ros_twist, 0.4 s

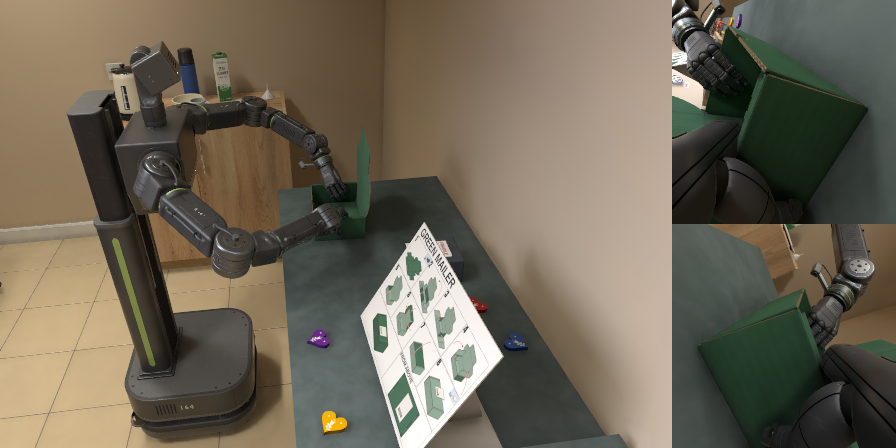R 556 -116 791, 44 27 -86, -8 96 26, 4, tips 12 26 104, 16 43 104, 4 43 105, -10 44 103, -24 46 93. L 577 109 781, 44 -2 -90, 6 100 1, 5, tips 10 -30 103, 18 -48 104, 4 -48 104, -11 -47 103, -23 -50 92. Base. Camera 406 -1462 1662, 9 84 -53, 99 -12 -3

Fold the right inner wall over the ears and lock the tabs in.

right_twist: {linear: {x: 0.001, y: 0.003, z: -0.028}, angular: {x: -0.36, y: 0.04, z: -0.17}}
right_gripper: {position: 0.000}
right_thumb: {thumb_x: -0.008, thumb_y: -0.031, thumb_z: 0.025}
right_index: {index_x: 0.001, index_y: 0.017, index_z: 0.012}
right_middle: {middle_x: 0.000, middle_y: 0.006, middle_z: 0.004}
right_ring: {ring_x: -0.003, ring_y: 0.005, ring_z: 0.004}
right_little: {little_x: 0.003, little_y: 0.000, little_z: 0.000}
left_twist: {linear: {x: 0.000, y: 0.000, z: 0.000}, angular: {x: 0.00, y: 0.00, z: 0.00}}
left_gripper: {position: 0.000}
left_thumb: {thumb_x: 0.000, thumb_y: 0.000, thumb_z: 0.000}
left_index: {index_x: 0.000, index_y: 0.000, index_z: 0.000}
left_middle: {middle_x: 0.000, middle_y: 0.000, middle_z: 0.000}
left_ring: {ring_x: 0.000, ring_y: 0.000, ring_z: 0.000}
left_little: {little_x: 0.000, little_y: 0.000, little_z: 0.000}
cmd_vel: {linear: {x: 0.000, y: 0.000}, angular: {z: 0.000}}
